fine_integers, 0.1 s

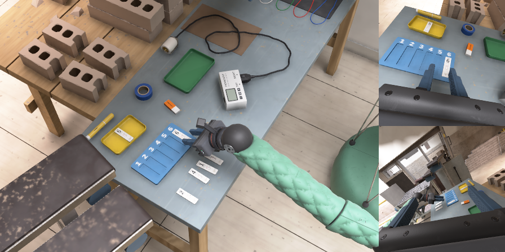R 670 -386 317, 86 51 -7, 47 -83 -30, 110. L 944 -82 74, 47 -64 -61, -81 -59 0, 32. Camera 1200 737 1424, -17 -53 -83, -94 34 -3
67045,-38645,31708,-19492,-2229,-16673,11000,94409,-8231,7362,22403,-11377,10981,3162

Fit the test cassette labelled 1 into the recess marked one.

67062,-38657,31702,-19493,-2234,-16680,11000,92706,-3239,7091,22300,-11004,11375,3162
